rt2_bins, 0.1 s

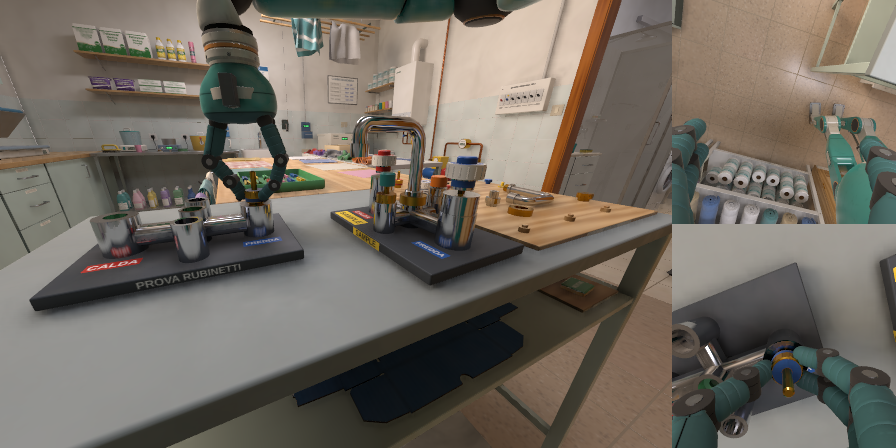R 510 -169 942, -1 -3 -100, -53 -85 3, 16, tips 0 -16 145, 12 16 146, -12 17 146. L 302 380 1116, 0 0 -100, 0 -100 0, 126, tips 0 75 145, 12 -74 147, -12 -74 147. Base. Head -38 20. Camera 177 -57 1010, 74 -58 -34, -62 -79 0

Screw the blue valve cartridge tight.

0 128 128 128 128 128 83 253 128 128 128 128 128 128 128 128 128 128 128 128 128 128 128 0 128 128 128 128 128 128 128 128 128 128 128 128 128 128
